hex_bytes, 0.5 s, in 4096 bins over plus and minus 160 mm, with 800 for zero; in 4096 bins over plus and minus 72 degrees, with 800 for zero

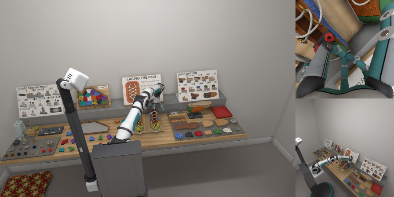R -7 1081 1579, -30 95 11, 4 -11 99, 2, tips 0 -9 133, 109 -35 132, 7 7 133, -6 7 133, -110 -36 131. Base. Camera 1203, -3 53 85, 100 5 0

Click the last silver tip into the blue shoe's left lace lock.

85A8286DA800800800FFF8007F180379182484E80080080080080080086981D84F800800800
